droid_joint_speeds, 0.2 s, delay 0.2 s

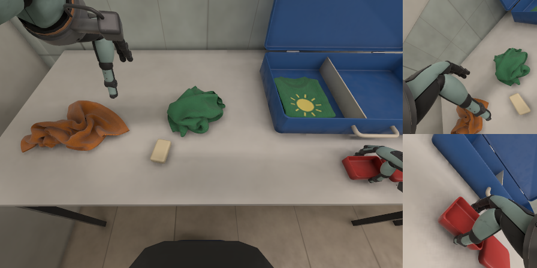R joints 35 118 -69 123 24 -14 91, 381 -472 20, 0 0 -100, 100 1 0, 60, tips 12 5 105, 18 77 106, 3 77 105. L joints 119 76 -73 130 116 -103 114, 452 145 290, 0 0 -100, -100 0 0, 81, tips 13 10 103, 18 -89 104, 3 -90 105. Torso joints 173. Base. Head 0 44. Camera 184 -1 496, 55 0 -83, 0 -100 0

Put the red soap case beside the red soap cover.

[0.00, 0.00, 0.00, 0.00, 0.00, 0.00, 0.00, 0.23, 0.000, -0.015, 0.000, 0.000, 0.015, 0.000, 0.001, 0.010, 0.000, 0.00, 0.00, 0.00, 0.00, 0.00, 0.00, 0.00, 0.00, 0.000, 0.000, 0.000, 0.000, 0.000, 0.000, 0.000, 0.000, 0.000, 0.000, 0.000, 0.000, 0.00, 0.00, 0.00]
